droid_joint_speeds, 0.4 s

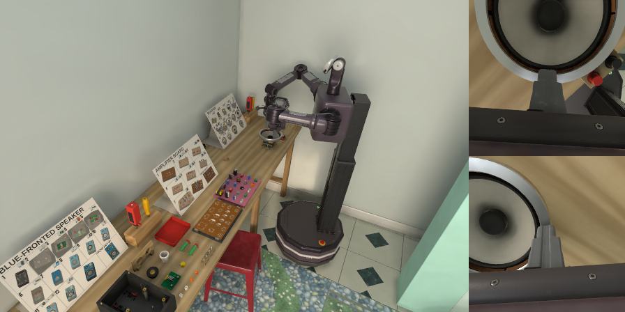R joints 113 62 -125 115 -73 4 -62, 419 -294 928, 0 0 -100, 38 -93 0, 0. L joints 93 -3 -100 98 -70 -5 123, 357 -147 929, 8 -19 -98, -93 -38 0, 0. Torso joints 744. Base. Camera 376 1658 1964, 12 -82 -57, -99 -16 3

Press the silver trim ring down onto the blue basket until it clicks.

[-0.06, -0.01, -0.02, -0.02, 0.06, -0.04, -0.01, 1.00, -0.03, -0.01, -0.05, -0.03, 0.05, -0.03, -0.02, 1.00, 0.002, 0.000, 0.000, 0.000]
